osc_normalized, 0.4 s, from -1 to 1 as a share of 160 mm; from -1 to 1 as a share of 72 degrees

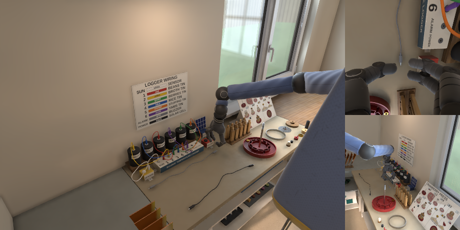R 803 -199 96, 15 -2 -99, 99 3 15, 22, tips 0 -23 159, 15 22 161, -15 22 160. Base. Camera -91 650 937, 76 -45 -46, -52 -85 -3

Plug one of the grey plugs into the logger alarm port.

[0.035, -0.157, -0.235, -0.041, 0.085, 0.121, 0.70, 0.000, 0.000, 0.000, 0.000, 0.000, 0.000, 0.000, 0.000, 0.000, 0.000, 0.000, -0.001]
